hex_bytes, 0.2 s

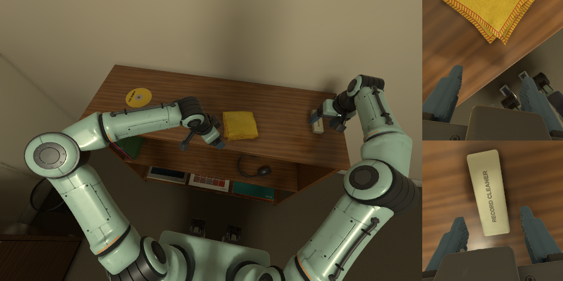R 440 603 419, 3 98 17, 98 0 -18, 66. L 14 593 340, 30 93 19, 54 0 -84, 72. Camera 1534, 0 87 48, 100 0 0

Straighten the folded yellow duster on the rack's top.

8008008008008008004B98C17E78C577A8DB900639
